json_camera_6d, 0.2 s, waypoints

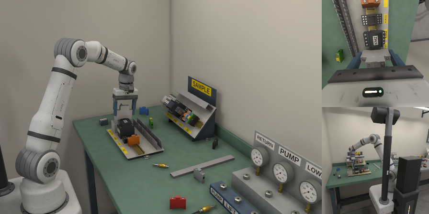R -177 28 1540, -10 94 32, -90 5 -44, 79. Base. Camera 1595, -1 -93 -37
{"arm": {"position": [-0.177, 0.028, 1.540], "rotation": [0.428, 0.331, -0.841, -0.898, 0.053, -0.436], "gripper": 0.079}, "base": [0.000, 0.000, 0.000]}

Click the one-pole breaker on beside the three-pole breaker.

{"arm": {"position": [-0.177, 0.054, 1.550], "rotation": [0.429, 0.331, -0.841, -0.898, 0.054, -0.437], "gripper": 0.067}, "base": [0.000, 0.000, 0.000]}
